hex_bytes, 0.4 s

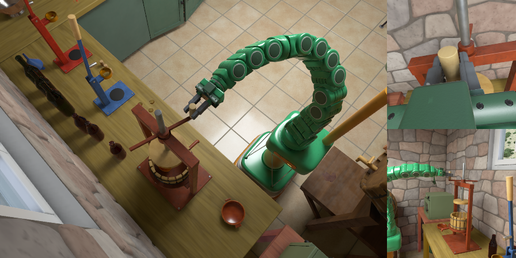R -9 807 411, -69 14 -71, -72 0 69, 26. Camera 2294, 0 92 40, 100 0 0

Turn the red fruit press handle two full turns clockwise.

84C53FA0C88A7FE7F4CE0
